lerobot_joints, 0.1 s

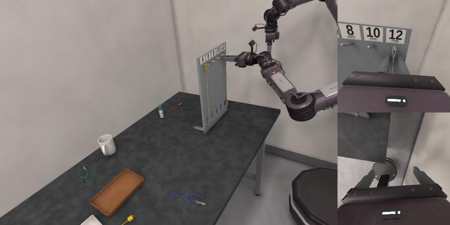R joints -28 146 45 101 -80 46 141, 466 -231 337, 0 0 -100, 0 -100 0, 110. L joints 64 20 -70 97 22 -53 -131, 685 -54 368, 97 -25 0, -25 -97 0, 24. Torso joints 679. Base. Camera 458 1138 736, 42 -76 -49, -90 -40 -16
{"right_j1.pos": -27.8, "right_j2.pos": 146.1, "right_j3.pos": 44.8, "right_j4.pos": 100.9, "right_j5.pos": -79.7, "right_j6.pos": 46.3, "right_j7.pos": 140.7, "right_grip.pos": 100, "left_j1.pos": 64.1, "left_j2.pos": 20.1, "left_j3.pos": -70.2, "left_j4.pos": 96.7, "left_j5.pos": 21.5, "left_j6.pos": -53.1, "left_j7.pos": -130.5, "left_grip.pos": 22, "t1.pos": 678.8, "forward.pos": 0.0, "left.pos": 0.0, "turn_left.pos": 0.0}

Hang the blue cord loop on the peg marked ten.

{"right_j1.pos": -27.6, "right_j2.pos": 146.2, "right_j3.pos": 44.8, "right_j4.pos": 100.7, "right_j5.pos": -79.9, "right_j6.pos": 46.5, "right_j7.pos": 140.5, "right_grip.pos": 100, "left_j1.pos": 63.4, "left_j2.pos": 21.1, "left_j3.pos": -70.2, "left_j4.pos": 99.2, "left_j5.pos": 22.8, "left_j6.pos": -54.3, "left_j7.pos": -131.9, "left_grip.pos": 22, "t1.pos": 676.9, "forward.pos": 0.0, "left.pos": 0.0, "turn_left.pos": 0.0}
